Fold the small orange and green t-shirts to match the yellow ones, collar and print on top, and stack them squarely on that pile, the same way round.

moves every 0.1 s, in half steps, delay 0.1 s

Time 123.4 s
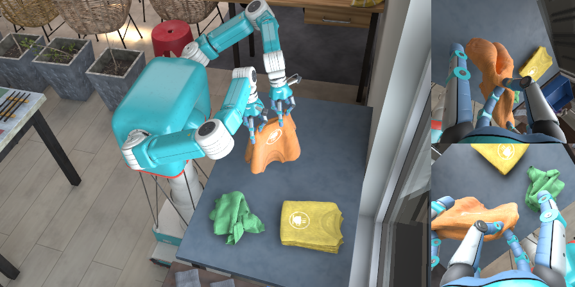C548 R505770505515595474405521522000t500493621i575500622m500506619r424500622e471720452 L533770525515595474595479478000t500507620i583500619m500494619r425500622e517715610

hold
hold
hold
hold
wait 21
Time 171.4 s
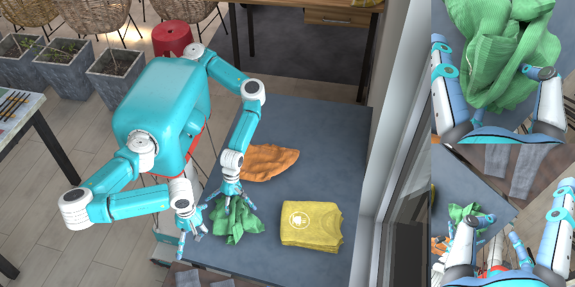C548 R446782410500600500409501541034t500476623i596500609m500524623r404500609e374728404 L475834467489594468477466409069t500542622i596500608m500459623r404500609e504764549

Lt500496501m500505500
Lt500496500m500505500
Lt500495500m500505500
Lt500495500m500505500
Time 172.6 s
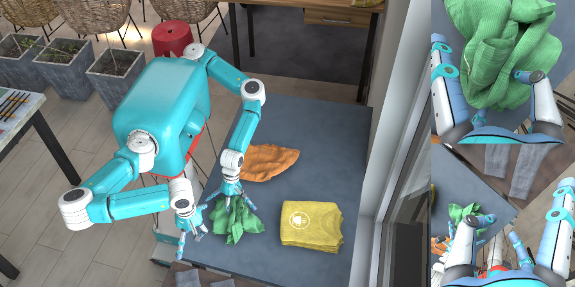C548 R446782410500600500409501541034t500476623i596500609m500524623r404500609e374728404 L475834467489594467477466409040t500526624i596500608m500473623r404500609e504764549

Lt500494500m500506500
Lt500494500m500506500
Lt500493499m500506499
Lt500493499m500507499
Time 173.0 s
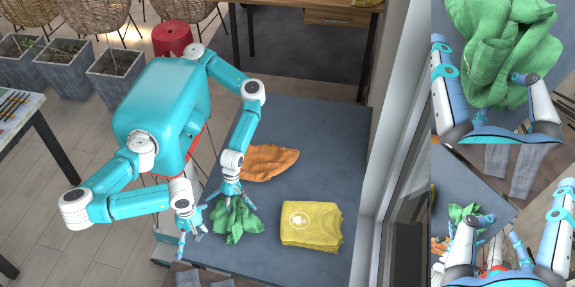C548 R446782410500600500409501541034t500476623i596500609m500524623r404500609e374728404 L475834466489594467477466409029t500520624i596500608m500478624r404500609e504764549

Lt500493499m500506499
Lt500494500m500506500
Lt500494500m500506500
Lt500494500m500506500
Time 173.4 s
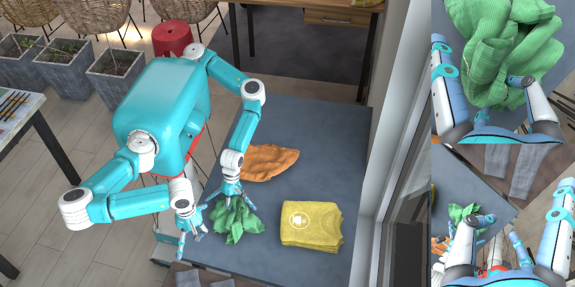C548 R446782410500600500409501541034t500476623i596500609m500524623r404500609e374728404 L475834467489594467477466409017t500513624i596500608m500483624r404500609e504764549

Lt500493499m500507499
Lt500493499m500508499
Lt500493499m500508499
Lt500493499m500509498
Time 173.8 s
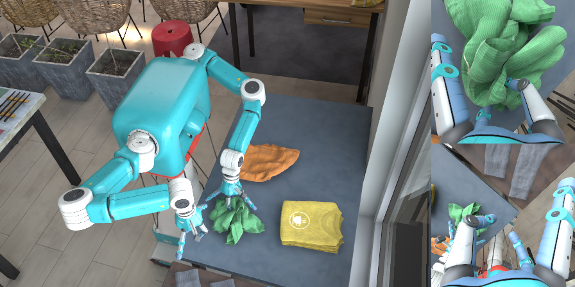C548 R446782410500600500409501541034t500476623i596500609m500524623r404500609e374728404 L475834467489594467477466409008t500507624i596500608m500486625r404500609e504764549

Lt500495498m500506497
Lt500484490i497500502m500525485r501500501
Lt500473479i495500504m500539468r503500503
Lt500467470i495500504m500546453r506500505
Li495500504m500545454r506500505
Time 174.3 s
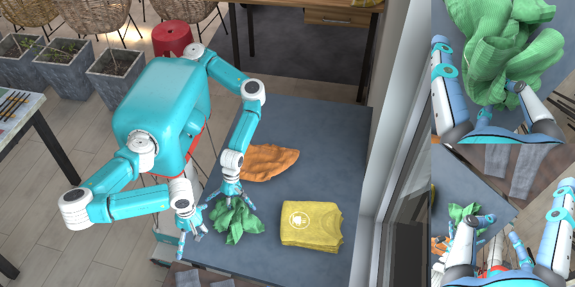C548 R446782410500600500409501541034t500476623i596500609m500524623r404500609e374728404 L475834467489594467477466409003t500504624i594500610m500488625r405500610e504764549

Li495500504r506500504
Li495500504r505500504
Li494500504r505500504
Li494500504r506500504
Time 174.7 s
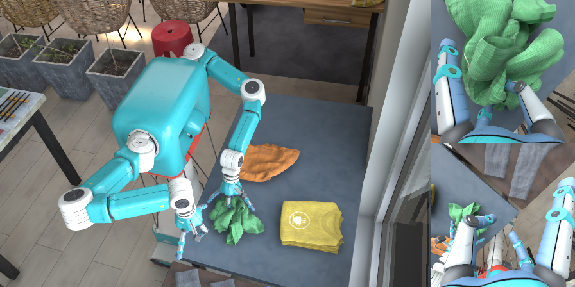C548 R446782410500600500409501541034t500476623i596500609m500524623r404500609e374728404 L475834467489594467477466409002t500504624i588500615m500488625r412500615e504764549

Li494500504r503500502
Li494500503
Lr501500501
hold
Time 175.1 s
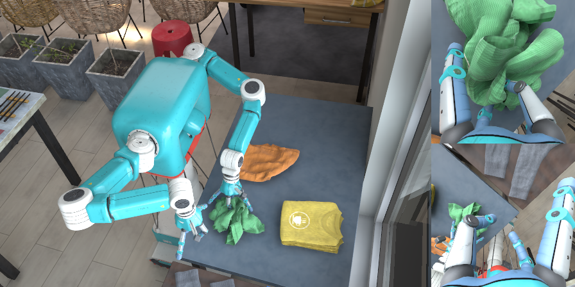C548 R446782410500600500409501541034t500476623i596500609m500524623r404500609e374728404 L475834467489594467477466409002t500504624i582500619m500488625r416500618e504764549

Li496500502r501500500
Lr499500499
Lr499500499
Lr502500501
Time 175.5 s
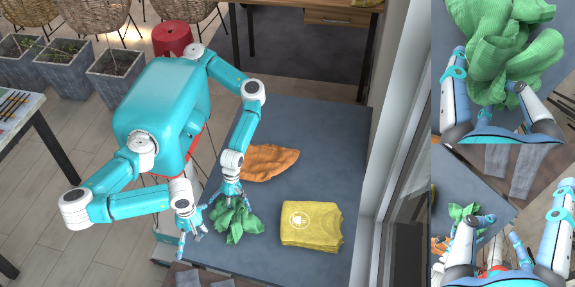C548 R446782410500600500409501541034t500476623i596500609m500524623r404500609e374728404 L475834467489594467477466409002t500504624i576500622m500488625r417500618e504764549

Lr504500502
hold
Lr503500502
Lr503500501
hold
hold
Lr502500501
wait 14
L500484500498498500500
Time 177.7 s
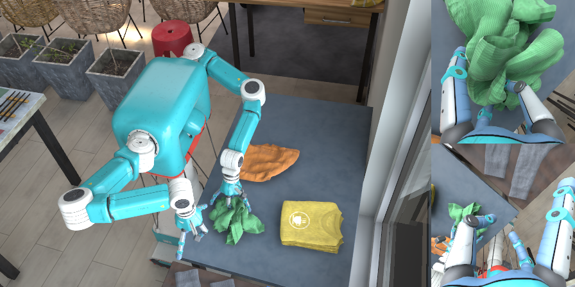C548 R446782410500600500409501541034t500476623i596500609m500524623r404500609e374728404 L475834467489594467477466409002t500504624i576500622m500488625r424500622e504764549

L500470500496498503500
L500454500496498503500
L498440500494496503500
L500422500493496505500
